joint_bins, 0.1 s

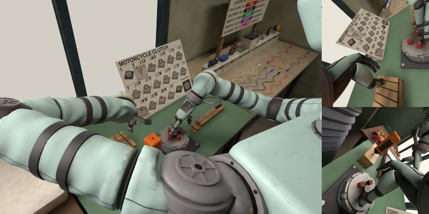R joints 45 26 -40 100 -136 95 107, 406 -7 130, 6 3 -100, -21 98 1, 61, tips 13 -11 103, 13 89 104, 5 36 63. L joints 84 68 -98 118 58 -47 77, 470 169 151, 0 0 -100, -89 46 0, 28, tips 13 -19 104, 20 -59 106, 6 -59 105. Torso joints 302. Base. Camera -42 341 709, 66 -37 -65, -45 -89 6

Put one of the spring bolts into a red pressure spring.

125 132 132 130 127 127 133 154 128 132 128 128 122 123 128 128 128 128 128 128 128 128 128 128 88 128 128 128 128 128 128 128 128 128 128 128 128 128
